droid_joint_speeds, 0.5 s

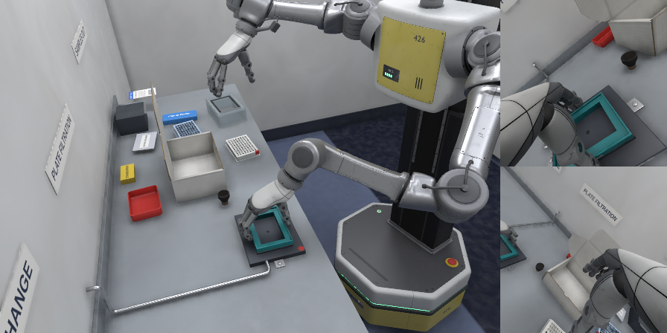R joints 76 71 -46 111 -108 88 -125, 589 -222 285, 0 0 -100, 100 0 0, 104, tips 9 -10 133, 25 112 135, 7 113 135, -11 113 131. L joints 50 34 -50 100 34 -75 46, 709 92 33, 0 1 -100, -95 31 0, 89, tips 10 2 134, 25 -102 136, 6 -103 135, -11 -103 131. Torso joints 678. Base. Camera 1092 748 769, -39 -72 -58, -85 53 -9

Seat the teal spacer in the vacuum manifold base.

[-0.32, 0.23, 0.00, -0.07, -0.05, -0.33, -0.20, 0.07, 0.001, 0.014, 0.003, 0.000, -0.008, 0.002, 0.000, -0.008, 0.000, 0.000, -0.006, 0.000, 0.00, 0.00, 0.00, 0.00, 0.00, 0.00, 0.00, 0.13, 0.003, 0.039, -0.001, 0.000, -0.023, -0.001, 0.000, -0.015, 0.000, 0.000, -0.010, -0.001, 0.000, 0.000, 0.000, 0.000]
